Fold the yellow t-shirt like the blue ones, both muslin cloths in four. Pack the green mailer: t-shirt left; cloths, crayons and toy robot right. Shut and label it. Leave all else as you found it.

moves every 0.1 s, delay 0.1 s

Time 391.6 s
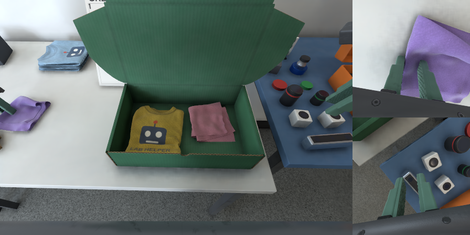C555 R581569306500598520536481591019e640526245 L358619342512599500598488486022e371551268 E500554

hold
L502501500500500500495
L502502500
L502502499500500499496
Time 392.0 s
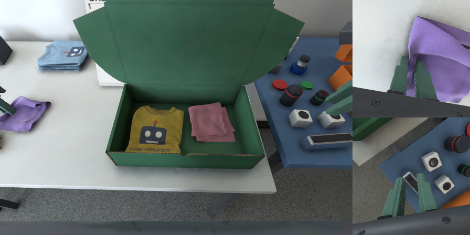C555 R581569306500598520536481591019e640526245 L359619342512599500598488486012e370550267 E500554

L502501499
L502502499499500500495
L502502500500500500495
L502503499
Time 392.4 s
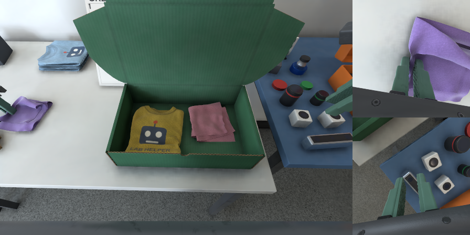C555 R581569306500598520536481591019e640526245 L360618342512599500598488486007e370550267 E500554

hold
hold
hold
L500498499499500501500
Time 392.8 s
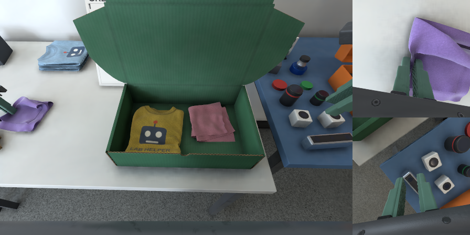C555 R581569306500598520536481591019e640526245 L361618342513599501598488485006e369550267 E500554

L500492499
L500486499499501501500
L501480499499501501500
L503476498
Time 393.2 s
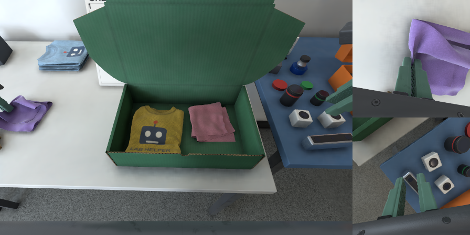C555 R581569306501598520536481591019e640526245 L361613341511599500598489485003e369549266 E500554

L504474498500500501500
L507473498501500501500
L510472498501499501500
L513473497501499501500
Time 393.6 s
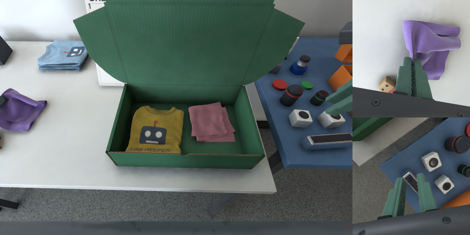C555 R581569306500598520536481591019e640526245 L364600340510600500598491485003e366544263 E500554

L516474497502499500500
L518475496502499500500
L519476496
L520478496501500500500
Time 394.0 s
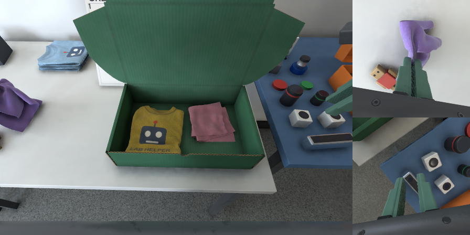C555 R581569306500598520536481591019e640526245 L371589338509600503599492486003e364541259 E500554

L519479496502499500500e497492496
L519481495e498492497
L520481495501499500500e499494498
L521482496e499493497
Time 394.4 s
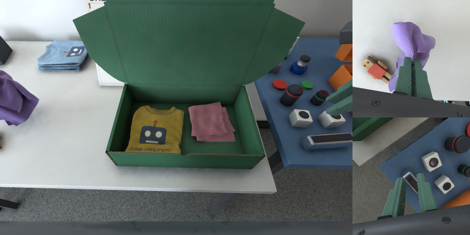C555 R581569306500598520536481591019e640526245 L380581336508600506599493487003e363538258 E500554

L522483495501500500500e499493497
L523483495502500499500e500497500
L523483494502499499500e500498500
L524485494e501496502
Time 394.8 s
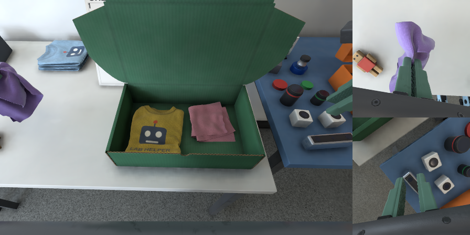C555 R581569306500598520536481591019e640526245 L390573334508599508599493488003e363536257 E500554

L525485494501499500500e501493502
L526486494e502495502
L527486494502500500500
L528487494
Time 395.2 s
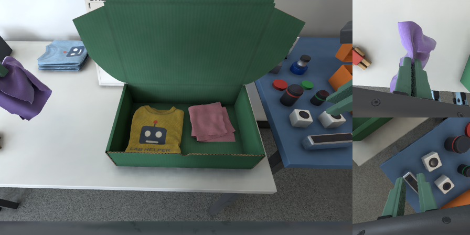C555 R581569306500598520536481591019e640526245 L399567331508599510599493489003e363533258 E500554

L527488493501499499500
L524491493501499499500
L521493495
L517495496501500500500
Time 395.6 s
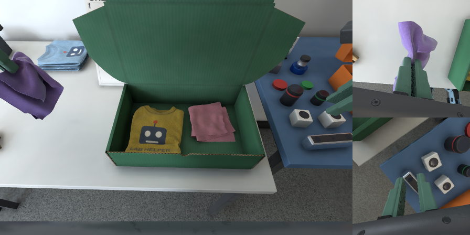C555 R581569306500598520536481591019e640526245 L412562328508599512599493490003e365532260 E500554

L513496497
L507498498
hold
hold
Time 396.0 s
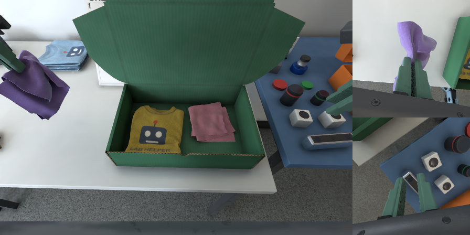C555 R581569306500598520536481591019e640526245 L415561327508599513599493490003e366531261 E500554

hold
hold
hold
hold
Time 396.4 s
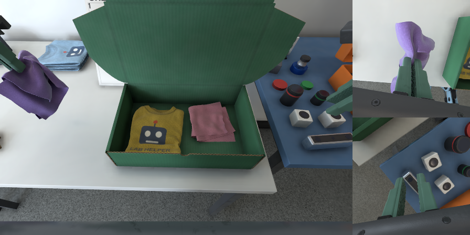C555 R581569306500598520536481591019e640526245 L415561327508599513599493490003e366531261 E500554

hold
hold
hold
hold
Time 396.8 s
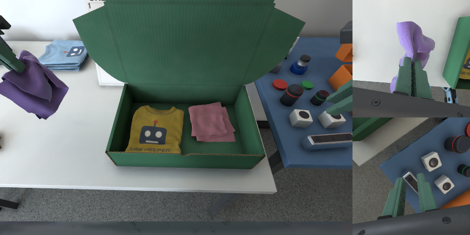C555 R581569306500598520536481591019e640526245 L415561327508599513599493490003e366532261 E500554

hold
hold
hold
hold
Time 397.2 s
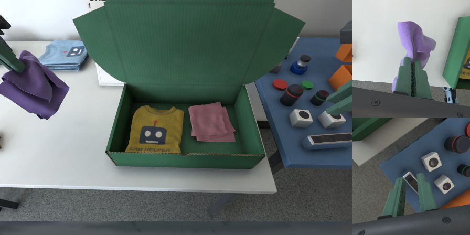C555 R581569306500598520536481591019e640526245 L415561327508599513599493490003e366532261 E500554

hold
hold
hold
hold
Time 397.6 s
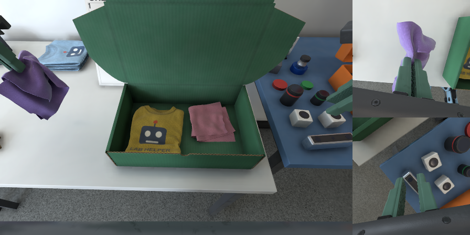C555 R581569306500598520536481591019e640526245 L415561327508599513599493490003e366532261 E500554

hold
hold
hold
hold
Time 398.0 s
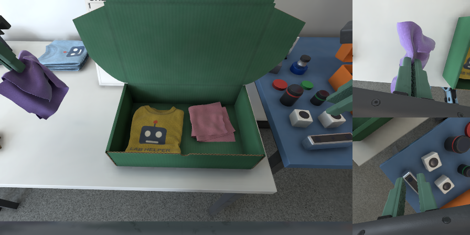C555 R581569306500598520536481591019e640526245 L415561327508599513599493490003e366532261 E500554

hold
hold
hold
hold
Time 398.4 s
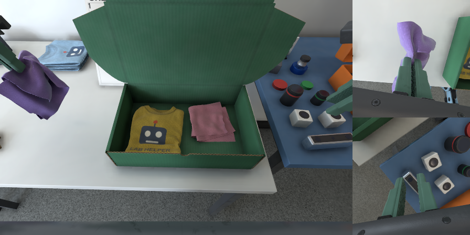C555 R581569306500598520536481591019e640526245 L415561327508599513599493490003e366532261 E500554

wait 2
L506499500500499500500
L513498500
L520498499500500499500
L524498499500500499500
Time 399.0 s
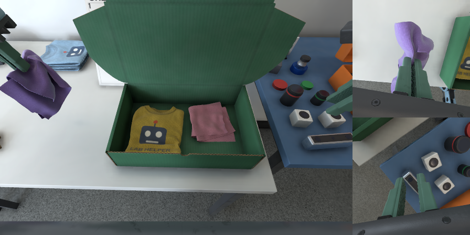C555 R581569306500598520536481591019e640526245 L419561327508599513599493490003e367531263 E500554

L528498499500499499500e509495512
L531498499500499499500e511494514
L534498499e513495516
L535498499500500499500e515494517
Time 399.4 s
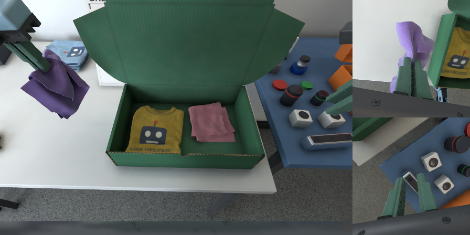C555 R581569306501598520536481591019e640525245 L431560326510599513599491491003e371530268 E500554

L535498500500499498500
L534498500
L534499499
L534499500500499498500
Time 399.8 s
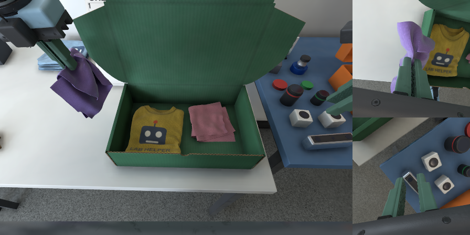C555 R581569306501598520536481591019e640525245 L447559326511599513599490492003e378527276 E500554

L535499500
L534500500
L534500500501500499500
L534500500501499498500e522494514
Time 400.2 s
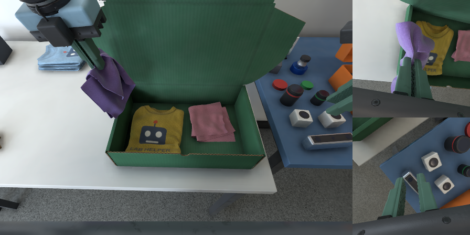C555 R581569306501598520536481591019e640525245 L462559326512598513599488493003e387526283 E500554

L534499500e522493513
L534499500500499499500e525495514
L535500500500499498500e525496513
L535502501
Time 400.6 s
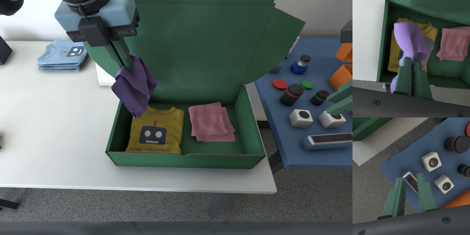C555 R581569306501598520536481591019e640525245 L479559325515598514599486495003e400523291 E500554

L535502501500500498500
L535504500500500497500
L534505500500499497500
L534505501500499498500
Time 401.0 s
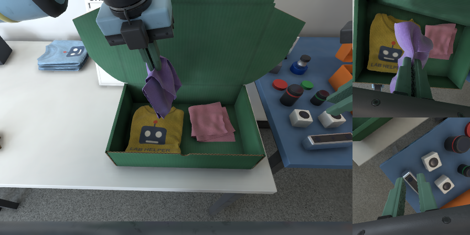C555 R581569306501598520536481591019e640525245 L494560325518597514598483496003e412524296 E500554

L535506501500499498500
L535507501500499497500e528501507
L534508501e525501505
L533507501500500498500e527503505
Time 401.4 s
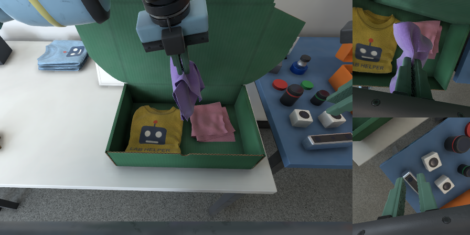C555 R581569306501598520536481591019e640525245 L509563326520597514598480497003e424524299 E500554

L533508501500499497500e527503504
L533509501
L533510501500500498500
L534511502500500497500
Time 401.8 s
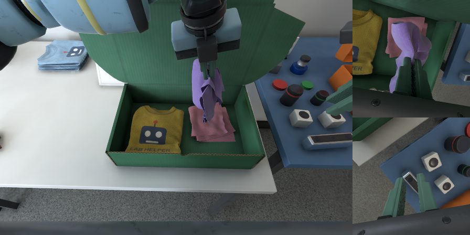C555 R581569306501598520536481591019e640526245 L522567326523596513597477498003e433526300 E500554

L534514502500499497500
L533516501500499497500
L529517502501499498500
L525518502501499498500
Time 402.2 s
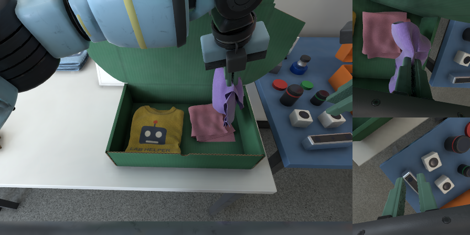C555 R581569306501598520536481591019e640526245 L536573326526596513596474499003e446530300 E500554

L519519502
L513519501500500499500e512509499
L508517501e506507499
L505513501e503504499
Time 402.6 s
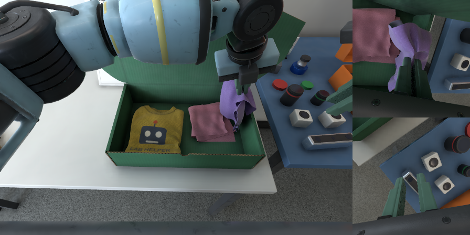C555 R581569306500598520536481591019e640525245 L544582327527595514596472499003e454535299 E500554

L502508501e503504500
L501503500e500503500
hold
hold
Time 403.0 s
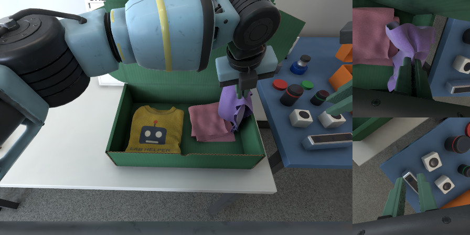C555 R581569306500598520536481591019e640526245 L545584327528595514596472499003e455536299 E500554

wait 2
R501500500 L500495500500500499500
R502500500 L500489499499500498500
R504500499 L501485499499500498500
R505500499 L502483499499500497500
